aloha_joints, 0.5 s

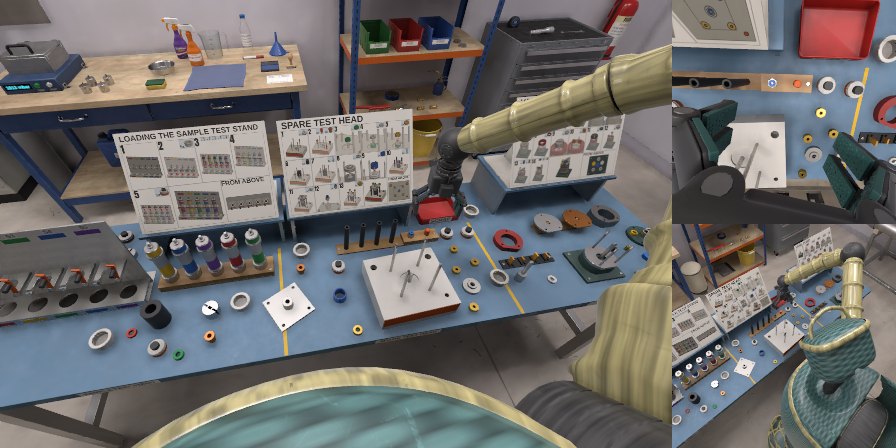R joints 127 52 16 100 -70 -47 47, 687 -503 203, -2 -1 -100, -36 -93 1, 112. Torso joints 839. Head -16 48. Camera 126 -24 886, 64 -19 -74, -28 -96 0
[2.219, 0.903, 0.282, 1.754, -1.215, -0.823, 0.819, 1.00, 0.839, -0.284, 0.837]

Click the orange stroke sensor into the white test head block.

[2.189, 0.940, 0.289, 1.760, -1.275, -0.803, 0.859, 1.00, 0.838, -0.283, 0.837]
